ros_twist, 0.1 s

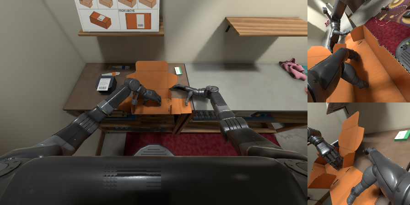R 490 -180 792, -38 80 -46, 88 47 9, 96, tips 15 -36 106, 21 130 107, 4 131 108, -13 131 104, -31 125 83. L 435 13 780, 0 -1 -100, 0 100 -1, 93, tips 15 9 123, 21 -106 124, 4 -92 128, -12 -107 121, -27 -103 103. Base. Head 0 58. Camera 70 -1 1411, 51 0 -86, 0 -100 0

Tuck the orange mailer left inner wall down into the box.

right_twist: {linear: {x: -0.011, y: 0.122, z: 0.004}, angular: {x: 0.00, y: 0.00, z: 0.00}}
right_gripper: {position: 0.096}
right_thumb: {thumb_x: 0.000, thumb_y: 0.000, thumb_z: 0.000}
right_index: {index_x: 0.000, index_y: 0.000, index_z: 0.000}
right_middle: {middle_x: 0.000, middle_y: 0.000, middle_z: 0.000}
right_ring: {ring_x: 0.000, ring_y: 0.000, ring_z: 0.000}
right_little: {little_x: 0.000, little_y: 0.000, little_z: 0.000}
left_twist: {linear: {x: -0.018, y: 0.016, z: -0.045}, angular: {x: 0.00, y: 0.00, z: 0.00}}
left_gripper: {position: 0.096}
left_thumb: {thumb_x: 0.000, thumb_y: 0.000, thumb_z: 0.000}
left_index: {index_x: 0.000, index_y: 0.000, index_z: 0.000}
left_middle: {middle_x: 0.000, middle_y: 0.000, middle_z: 0.000}
left_ring: {ring_x: 0.000, ring_y: 0.000, ring_z: 0.000}
left_little: {little_x: 0.000, little_y: 0.000, little_z: 0.000}
cmd_vel: {linear: {x: 0.000, y: 0.000}, angular: {z: 0.00}}
head: {pan: 0.00, tilt: 0.00}
